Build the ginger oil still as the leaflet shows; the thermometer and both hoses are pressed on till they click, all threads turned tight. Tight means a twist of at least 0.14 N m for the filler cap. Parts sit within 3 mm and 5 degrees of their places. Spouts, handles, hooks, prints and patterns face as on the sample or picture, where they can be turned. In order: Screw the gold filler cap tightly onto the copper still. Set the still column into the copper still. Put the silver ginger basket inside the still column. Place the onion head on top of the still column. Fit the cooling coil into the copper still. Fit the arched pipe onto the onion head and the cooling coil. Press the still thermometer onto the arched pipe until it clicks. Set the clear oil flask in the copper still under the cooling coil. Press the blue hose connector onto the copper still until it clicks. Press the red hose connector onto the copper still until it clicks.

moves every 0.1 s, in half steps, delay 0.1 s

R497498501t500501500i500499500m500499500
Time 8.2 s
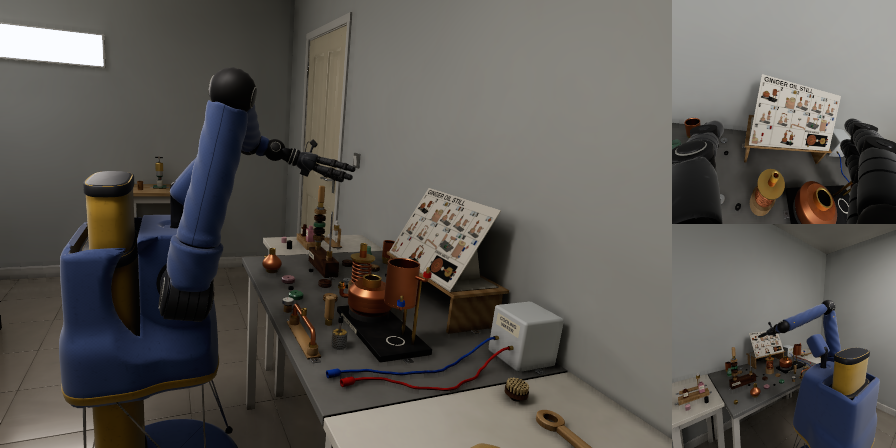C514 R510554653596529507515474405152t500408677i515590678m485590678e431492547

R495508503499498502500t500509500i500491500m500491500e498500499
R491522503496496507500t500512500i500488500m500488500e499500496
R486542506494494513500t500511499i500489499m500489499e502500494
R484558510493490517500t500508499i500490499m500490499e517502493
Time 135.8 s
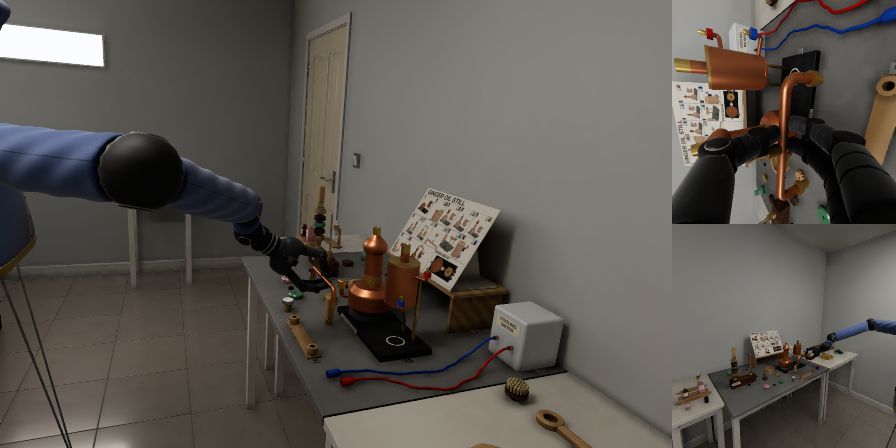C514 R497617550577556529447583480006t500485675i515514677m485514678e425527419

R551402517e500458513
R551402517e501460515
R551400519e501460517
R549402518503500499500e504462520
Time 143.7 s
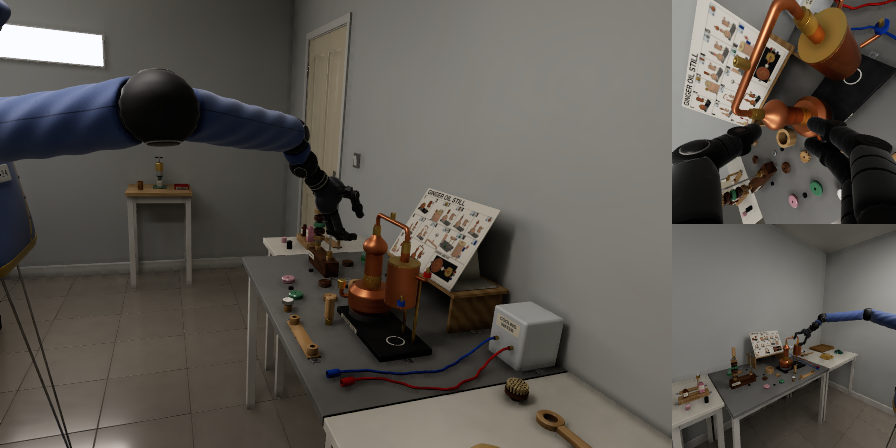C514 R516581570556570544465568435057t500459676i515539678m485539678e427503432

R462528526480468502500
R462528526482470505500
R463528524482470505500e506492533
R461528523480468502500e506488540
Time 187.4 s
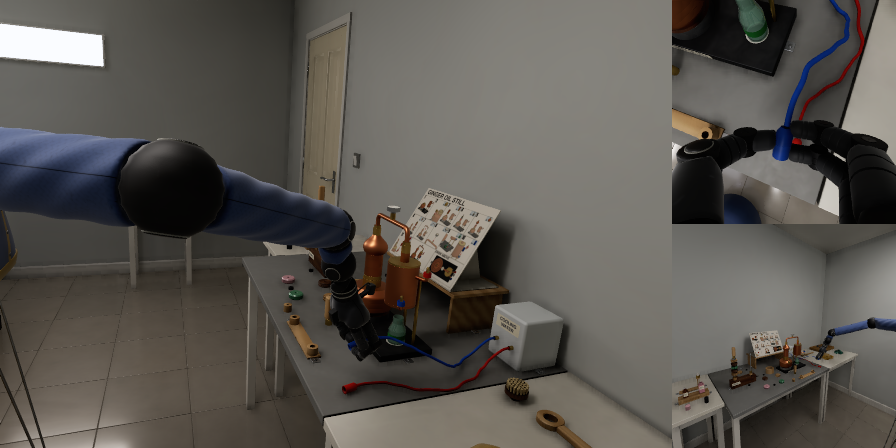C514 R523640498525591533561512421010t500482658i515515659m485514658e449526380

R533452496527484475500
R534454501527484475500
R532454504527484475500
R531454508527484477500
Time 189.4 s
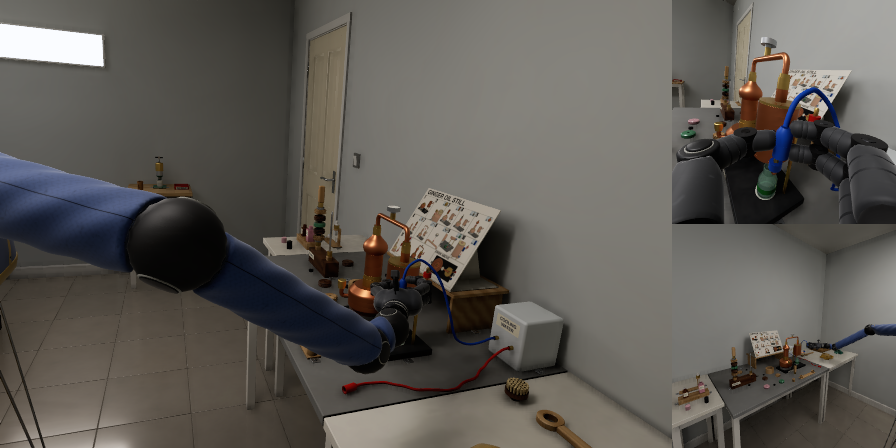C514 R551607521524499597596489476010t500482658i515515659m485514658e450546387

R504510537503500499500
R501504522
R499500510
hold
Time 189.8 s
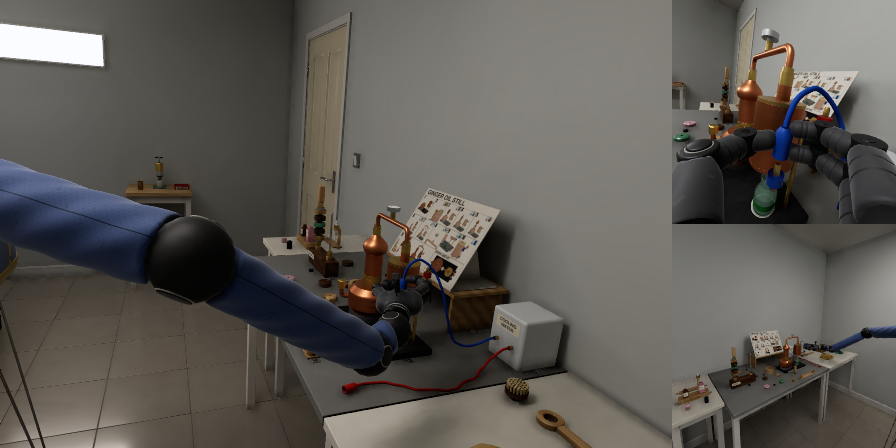C514 R552609529523496597596488477010t500482658i515515659m485514658e451553396

hold
Rt500524484i500480490m500482491
R497498501t500521486i500482491m500484492
R497508503t500520488i500484492m500485493
R496516505502500501500
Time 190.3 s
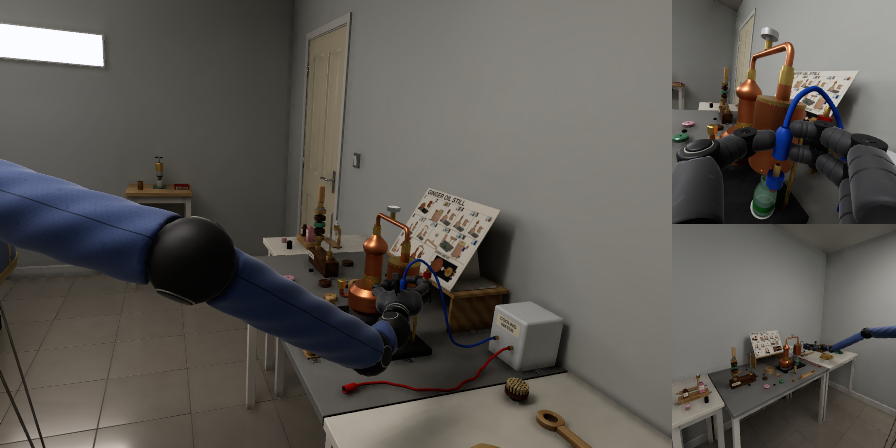C514 R553610530524496597596488476010t500482659i515515659m485514658e451553396

R497516503
R499510502
R497506501
R495506503
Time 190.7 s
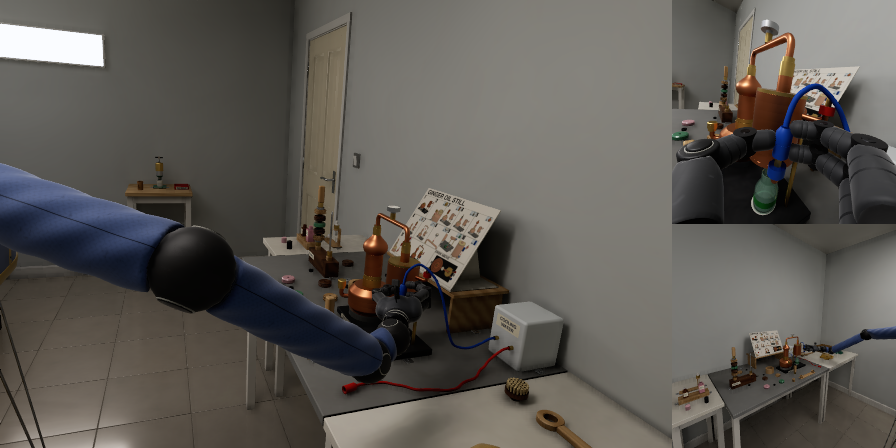C514 R553614530524495597596489476011t500481659i515515659m485514659e450557398

R495504503
R497504503
Rt500523485i500481491m500483492
Rt500525483i500479489m500481490
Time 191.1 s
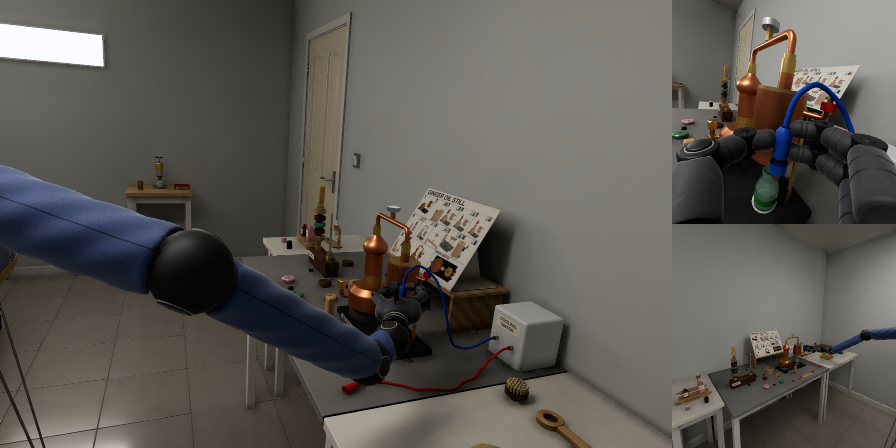C514 R553615530524495597596489476011t500481659i515515659m485514659e450558398

Rt500527480i500477487m500479488
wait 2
R496506501i500478487
R496510501
R496514501
R497516501
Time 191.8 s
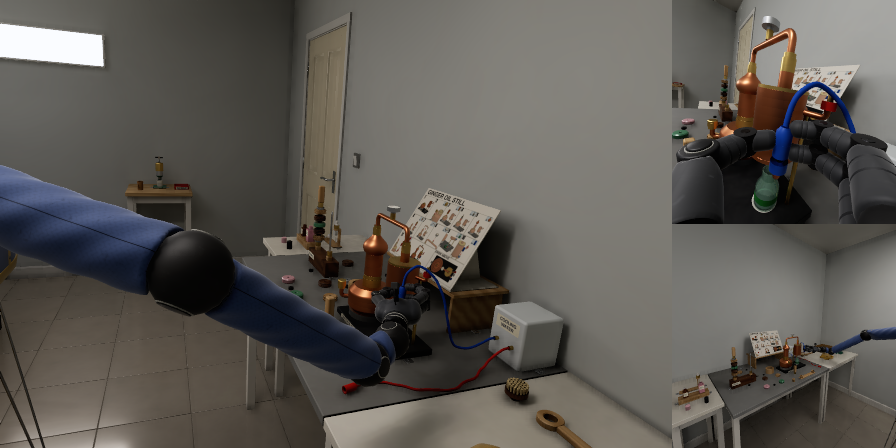C514 R553615530524495597596489476010t500482659i515515659m485514658e450559399

R497520501
R496524501
R496526501
R497530501
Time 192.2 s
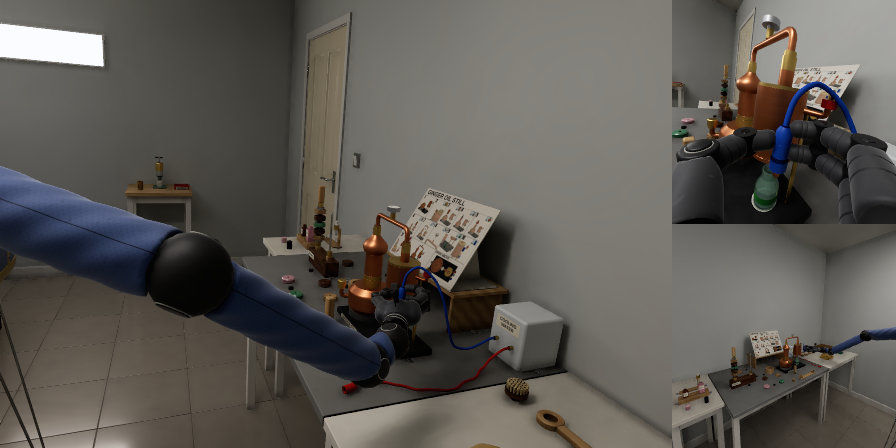C514 R553616530524495597596488476010t500482659i515515659m485514658e450560400

R497532501
R497528501
hold
hold
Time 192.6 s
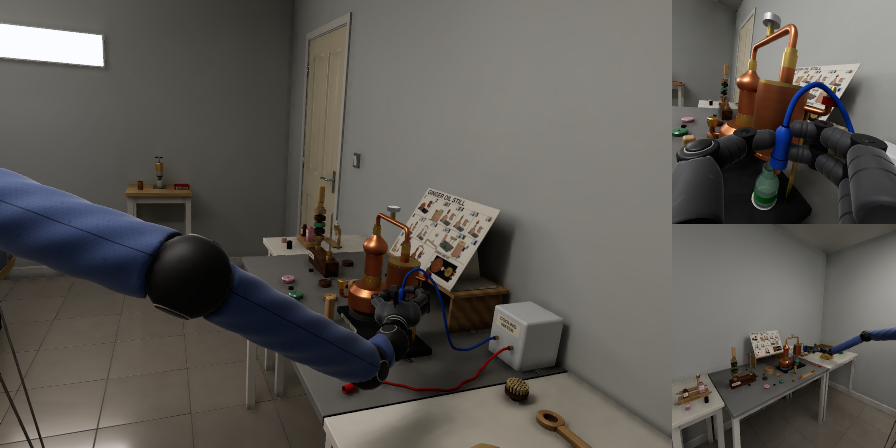C514 R553617530524495597596488476010t500481659i515515659m485514658e450561401

hold
R497516501
R497506501
R497500501
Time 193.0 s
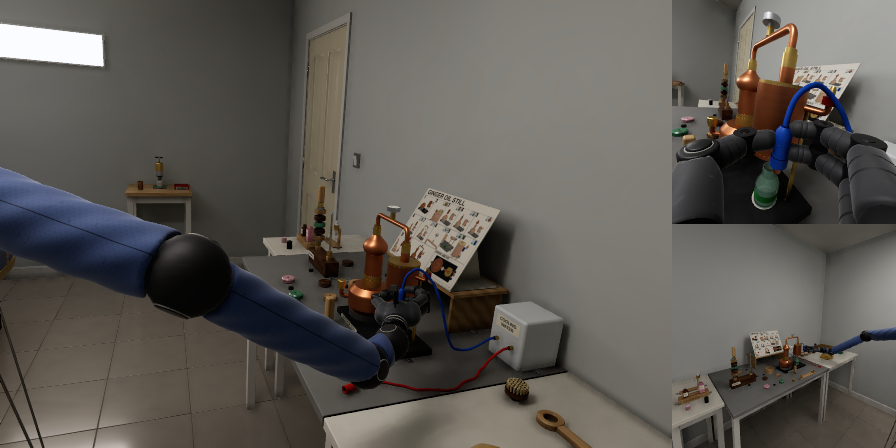C514 R553617530524496597596488476010t500481659i515515659m485514658e450561400

R496496501
R497494501
R497492503
hold
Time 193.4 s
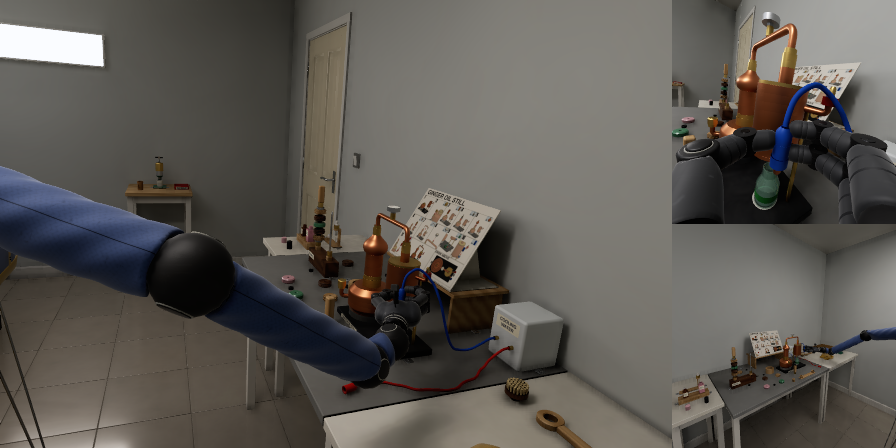C514 R553617530524496597596489476010t500481659i515515659m485514658e450560399

hold
hold
R497494501t500515491i500488494m500489495
R496496499t500499500i500499500m500499500
R493496489t500499500i500501500m500501500
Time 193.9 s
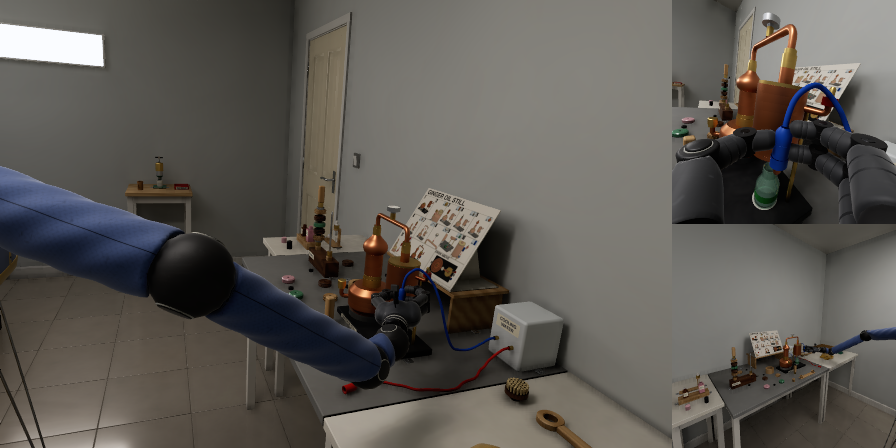C514 R553616530524495597596489476011t500481659i515515659m485514658e450560399

R491496478t500498500i500502500m500502500
R486494459t500497499i500503499m500503499
R484492448t500493500i500508500m500508500
R485492451t500493499i500509500m500510501
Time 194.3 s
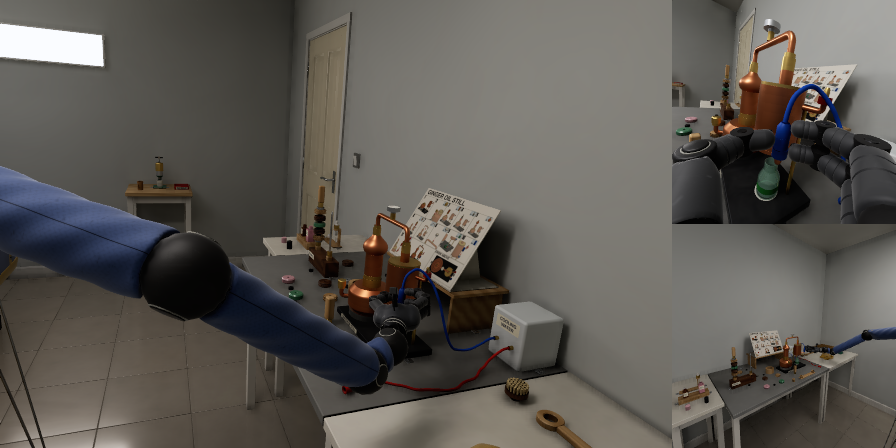C514 R551616523524495597596489476018t500477659i515518659m485517659e449558394

R489494465t500496499e497500484
R493498483
R495498496
hold
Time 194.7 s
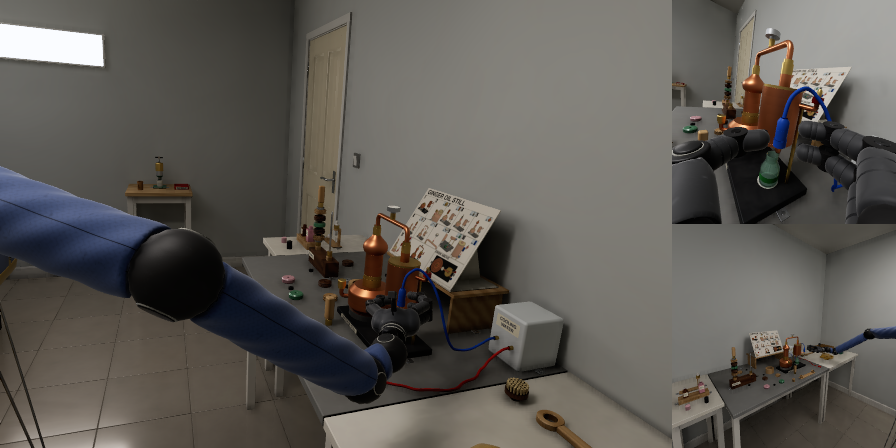C514 R549616517524495597596489476031t500472658i515526660m485526660e449555388

hold
hold
hold
hold
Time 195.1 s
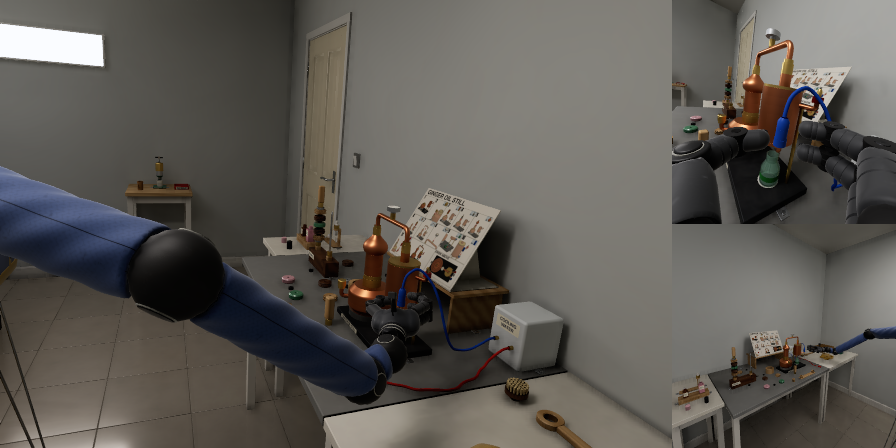C514 R549616517524495597596489476032t500472658i515526660m485526660e449555387

B501496500
B503490500
R499496497 B505483500
B508476500
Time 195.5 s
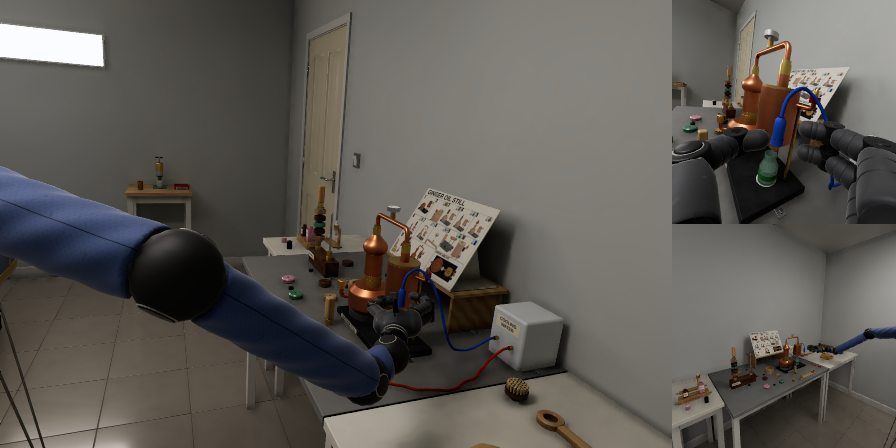C514 R551615515524495597596489476032t500472658i515526660m485526660e450555386

B510470500
B511465500
B513460500
B514456500
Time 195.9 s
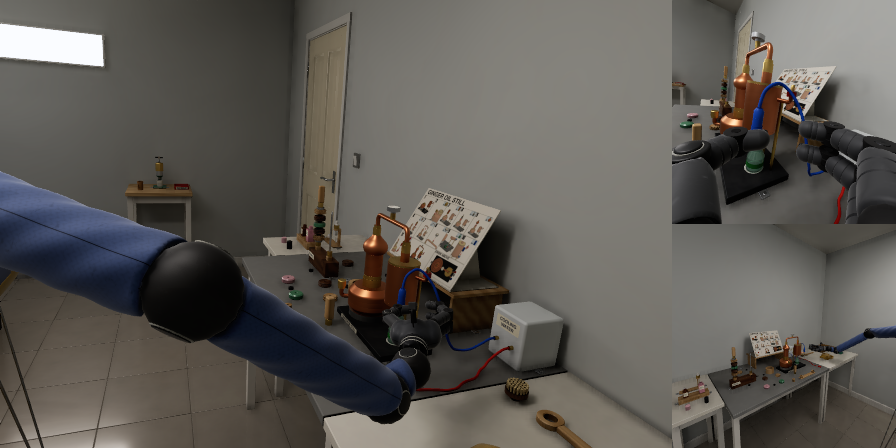C514 R560616503524495597596489476032t500472658i515526660m485526660e458556376

B515454500
B516452500
B516451500
B516451500
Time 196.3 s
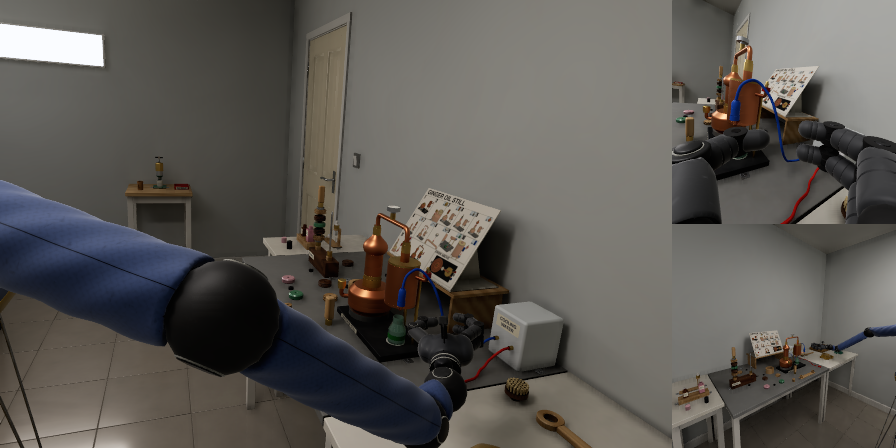C514 R573616486524495597596489476032t500472658i515526660m485526660e471555359

B515452500
B515455500
B514458500
B512463500
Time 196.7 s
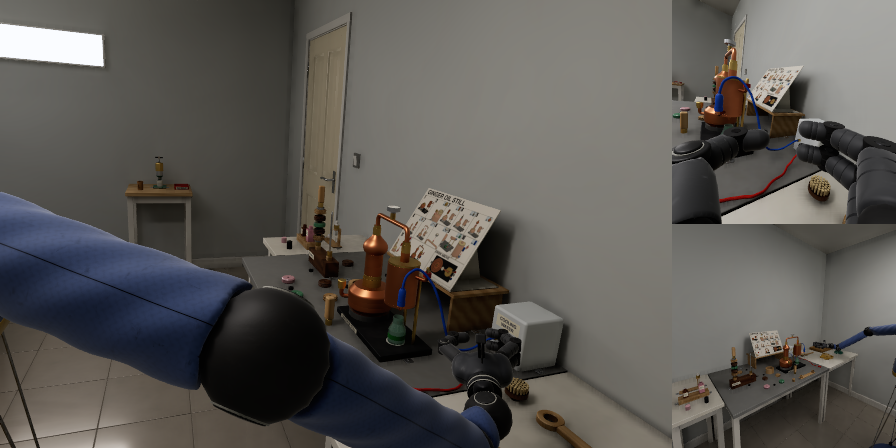C514 R587616470524495597596489476032t500472658i515526660m485526660e484555343

B510468500
B508474500
B506481500
B504488500
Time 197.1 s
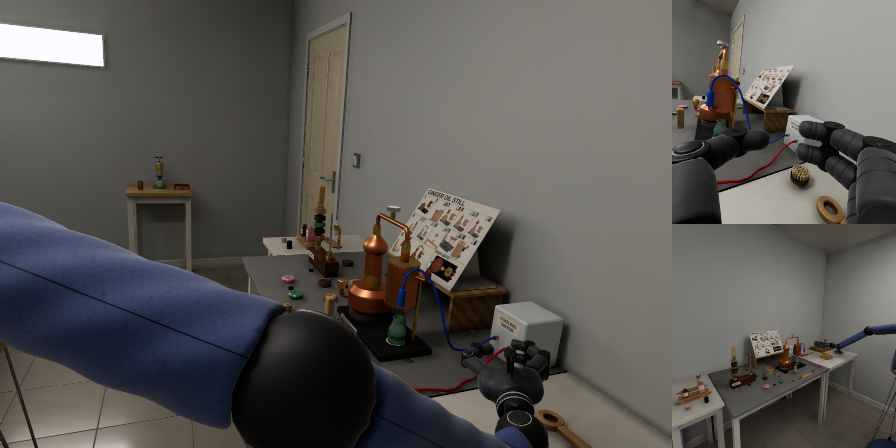C514 R595616459523495597596489476032t500472658i515526660m485526660e494555331

B502494500
hold
hold
hold
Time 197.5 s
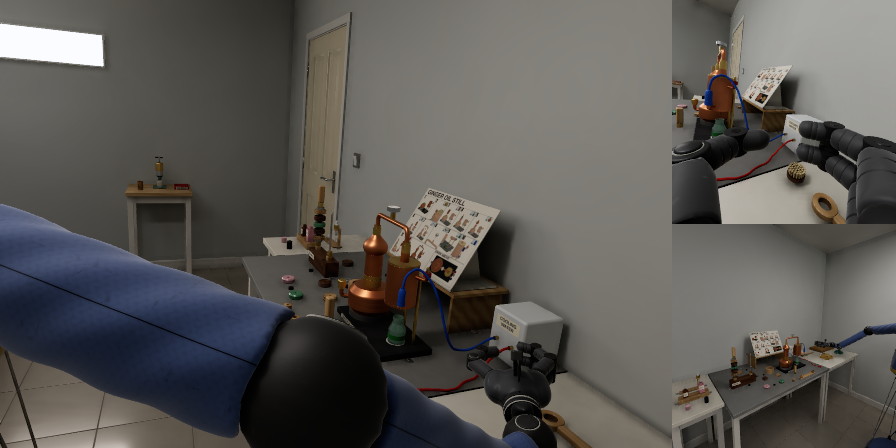C514 R596616458523495597596489476032t500472658i515526660m485526660e496555328

hold
R496496520497502503500t500499500i500501500m500502500
R490494543491504508500
R488490568485508512500
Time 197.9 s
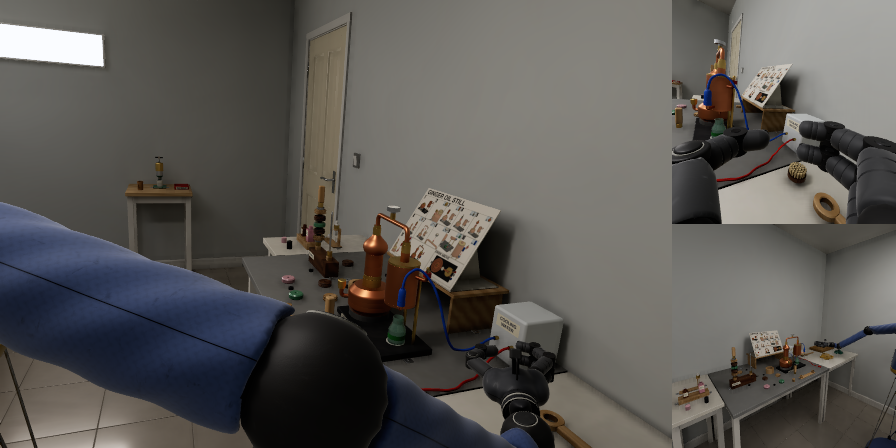C514 R596616459524496597596490476032t500472658i515526660m485526660e496554329

R484490585482512515500
R483490602477512518500
R481492606474512521500
R478494598473514523500e514426559
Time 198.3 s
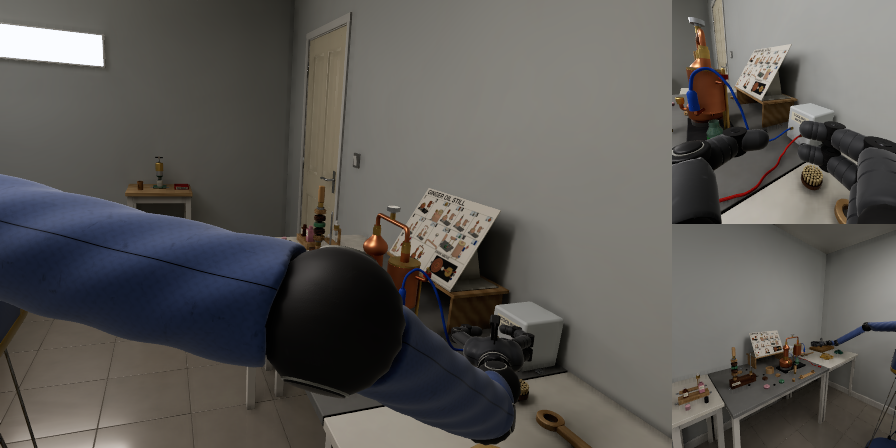C514 R594615479531513594595498469034t500471658i515527660m485528660e499542335

R469502587471516522500e513428561
R460504569471516522500e507430555
R452512549471516522500e505440548
R446514528473514523500e500438538
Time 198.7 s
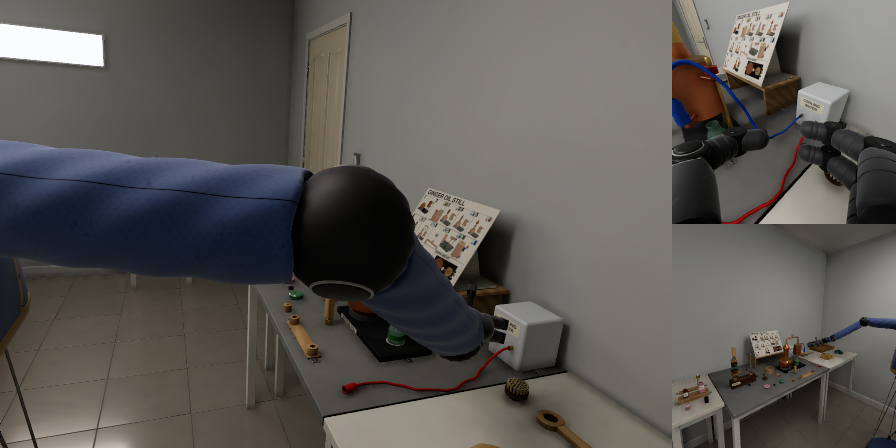C514 R587617496538536585590506458034t500471658i515527660m485528660e501527346

R439524513473514523500e499444535
R436524502471514522500e498450531
R434528495471514524500
R433530492471514524500
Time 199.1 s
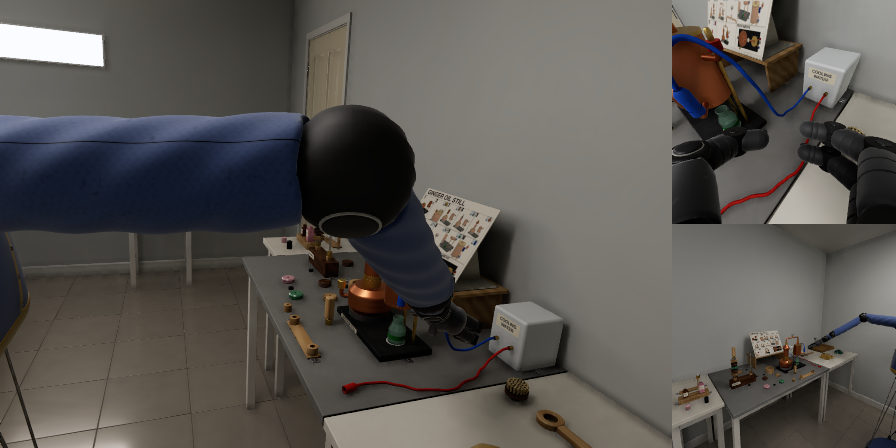C514 R576623498539555574585511448034t500471658i515527660m485528660e501514352

R432530494471514522500e498482531
R432530494473514523500e502502532
R432530494473514525500e501498542
R432530494473514525500e498486556
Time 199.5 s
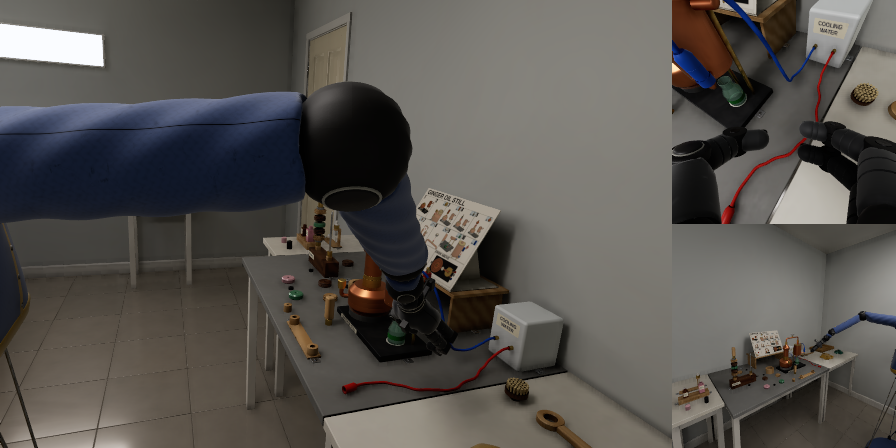C514 R562630495535574558576513437034t500471658i515527660m485528660e501509357

R432530494471516522500e500504557
R432532494471516522500e501522553
R432534494473514525500e500520563
R432534496473514525500
